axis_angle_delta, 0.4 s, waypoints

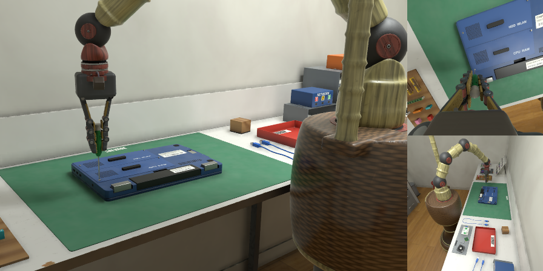R 465 517 134, 0 0 -100, -30 -96 0, 13. Base. Camera -498 965 448, 74 -61 -27, -63 -78 2

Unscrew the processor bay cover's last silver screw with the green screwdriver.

position: 0.2 -0.1 -0.4; rotation: 0.00 0.01 1.00 56.0; gripper: 0.0
base: 0.1 0.0 0.0
